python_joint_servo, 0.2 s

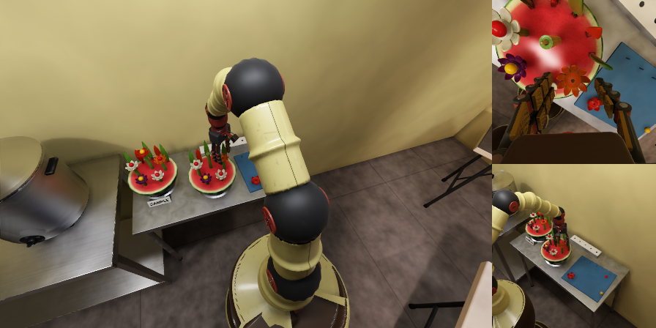R joints 14 18 29 89 0 43 -35, 601 -141 216, 1 0 -100, 35 -94 0, 67. Torso joints 299. Camera 38 145 982, 47 -36 -80, -60 -80 0
arm.servo_j([0.244, 0.317, 0.506, 1.548, 0.002, 0.758, -0.606])
arm.gripper.move(0.067)
torso.move(0.299)

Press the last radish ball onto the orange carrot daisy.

arm.servo_j([0.274, 0.305, 0.488, 1.540, 0.002, 0.797, -0.608])
arm.gripper.move(0.033)
